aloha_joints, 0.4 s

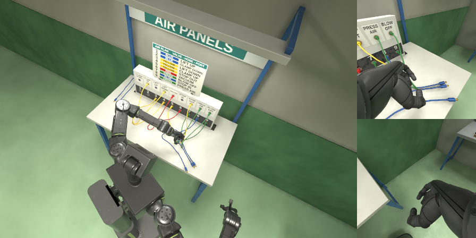R joints 86 104 -82 127 88 -65 84, 395 -374 1051, 9 62 -78, 65 -63 -42, 14, tips 14 21 91, 14 58 91, 6 37 63, -8 34 56, -17 33 50. L joints 95 61 -107 124 61 -42 91, 478 121 992, -10 -54 -83, -99 -3 14, 14, tips 14 -21 90, 14 -58 91, 5 -37 62, -8 -34 56, -18 -33 50. Torso joints 741. Base. Camera -50 -299 2212, 43 39 -81, 76 -64 10
[1.655, 1.070, -1.859, 2.170, 1.063, -0.733, 1.582, 0.17, 0.014, -0.021, 0.090, 0.014, -0.058, 0.091, 0.005, -0.037, 0.062, -0.008, -0.034, 0.056, -0.018, -0.033, 0.050, 1.501, 1.812, -1.425, 2.214, 1.542, -1.130, 1.470, 0.17, 0.014, 0.021, 0.091, 0.014, 0.058, 0.091, 0.006, 0.037, 0.063, -0.008, 0.034, 0.056, -0.017, 0.033, 0.050, 0.741, 0.000, 0.000, 0.000]

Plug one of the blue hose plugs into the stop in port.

[1.507, 0.886, -1.818, 2.196, 0.777, -0.775, 1.799, 0.17, 0.014, -0.020, 0.091, 0.014, -0.059, 0.092, 0.005, -0.037, 0.062, -0.008, -0.034, 0.056, -0.018, -0.033, 0.050, 1.501, 1.811, -1.425, 2.213, 1.542, -1.130, 1.471, 0.18, 0.014, 0.021, 0.090, 0.014, 0.058, 0.091, 0.006, 0.037, 0.063, -0.008, 0.034, 0.055, -0.018, 0.033, 0.050, 0.741, 0.000, 0.000, 0.000]
